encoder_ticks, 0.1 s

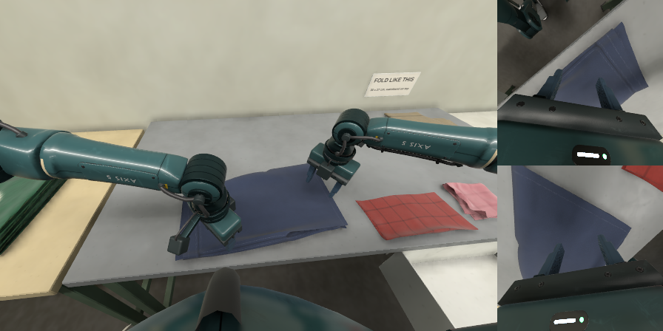R joints 87 57 -96 107 -99 78 -78, 464 -257 928, 12 1 -99, -76 -64 -9, 64. L joints 93 23 -103 120 -99 79 49, 343 36 924, 9 0 -100, 76 65 7, 64. Torso joints 409. Base. Head -6 42. Camera 112 -9 1344, 74 -8 -67, -10 -99 0
3039,2691,960,3268,921,2940,1158,64,3104,2305,873,3416,917,2945,2609,64,409,0,0,2048,1980,2526

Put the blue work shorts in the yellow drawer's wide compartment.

3041,2612,965,3175,948,2956,1042,64,3088,2256,895,3358,940,2950,2693,64,409,0,0,2048,1980,2526
